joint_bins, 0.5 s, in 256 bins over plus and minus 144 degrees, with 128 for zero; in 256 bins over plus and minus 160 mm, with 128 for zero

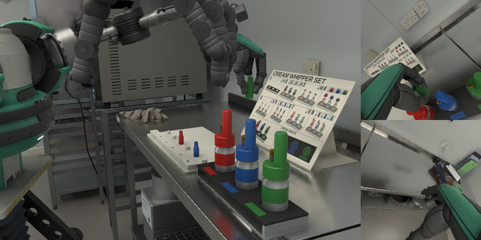R joints 127 96 -79 121 -91 101 -146, 339 -403 398, -1 0 -100, 98 -19 -1, 96, tips 15 -12 123, 21 106 124, 4 106 125, -13 107 122, -28 104 102. L joints 110 34 -94 94 69 -90 80, 557 116 291, 0 0 -100, -93 -37 0, 10, tips 15 -35 124, 24 -60 125, 5 -60 125, -10 -43 56, -22 -42 51. Torso joints 347. Base. Camera 351 -692 426, 5 97 -25, 100 -6 -3

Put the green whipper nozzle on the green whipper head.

128 128 128 128 128 128 128 255 128 128 128 128 128 128 128 128 128 128 128 128 128 128 128 125 115 126 117 126 130 131 0 128 128 128 128 128 128 128 128 128 128 128 128 128 128 128 127 128 128 128
